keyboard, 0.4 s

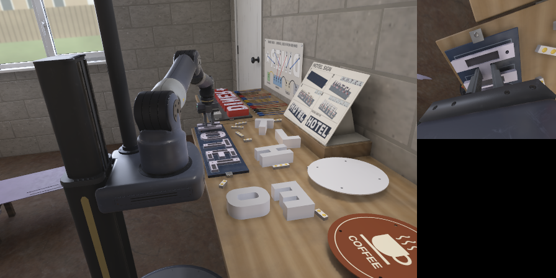R -32 500 1411, 0 100 -1, 99 0 14, 23. Base. Camera 540, -3 38 92, 100 7 0

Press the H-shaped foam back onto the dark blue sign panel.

> d1 f2 s1 x15
